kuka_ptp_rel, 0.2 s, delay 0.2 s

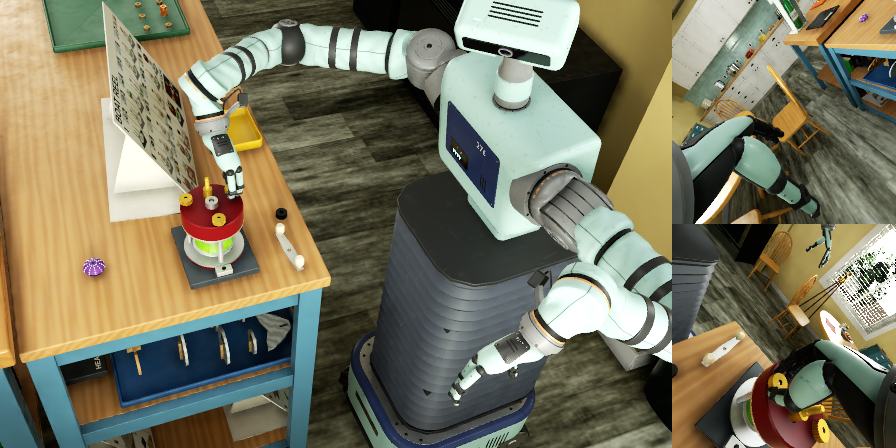R joints 78 56 -50 83 139 -93 -23, 543 -153 154, 0 0 -100, -3 100 0, 15, tips 14 28 103, 20 55 105, 4 55 104. L joints -28 84 66 123 121 -99 52, 356 448 249, 0 0 -100, -100 0 0, 81, tips 13 10 103, 18 -89 104, 3 -90 105. Torso joints 213. Base. Camera 854 865 1188, -33 -60 -73, -91 40 8

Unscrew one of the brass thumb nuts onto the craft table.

R: PTP_REL {A1 -2.90, A2 4.58, A3 1.26, A4 8.63, A5 -9.37, A6 13.12, A7 9.53}
R: GRIP(20.9)
R: SET_thumb({thumb_x -0.6, thumb_y -2.5, thumb_z 0.2})
R: SET_index({index_x 0.7, index_y 2.0, index_z 0.0})
R: SET_middle({middle_x 0.5, middle_y 1.4, middle_z 0.2})
L: PTP_REL {A1 -0.02, A2 -0.01, A3 0.08, A4 0.08, A5 0.03, A6 -0.05, A7 0.08}
